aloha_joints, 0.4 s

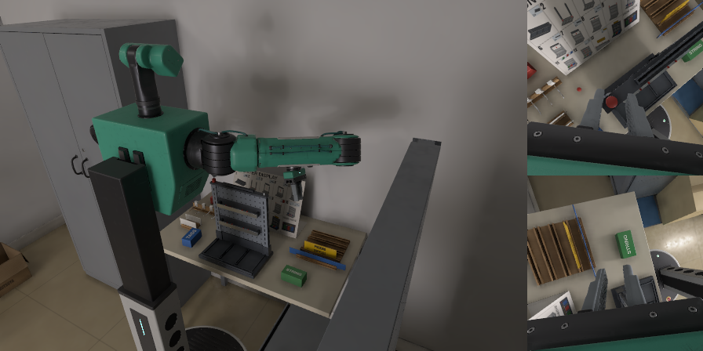R joints 85 55 -109 111 83 -93 -28, 457 -345 351, -27 -30 -92, -96 11 25, 22. L joints 17 21 -37 137 31 -105 11, 413 65 401, 32 -36 -88, -73 -68 1, 30. Torso joints 923. Base. Camera -706 -856 1149, 76 44 -48, 49 -87 -4
[0.299, 0.367, -0.648, 2.400, 0.548, -1.825, 0.190, 0.27, 1.486, 0.959, -1.903, 1.937, 1.449, -1.623, -0.492, 0.20, 0.923, 0.000, 0.000, 0.000]

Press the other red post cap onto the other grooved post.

[0.492, 0.394, -0.681, 2.259, 0.830, -1.738, 0.092, 0.27, 1.486, 0.961, -1.903, 1.939, 1.448, -1.623, -0.491, 0.20, 0.923, 0.000, 0.000, 0.000]
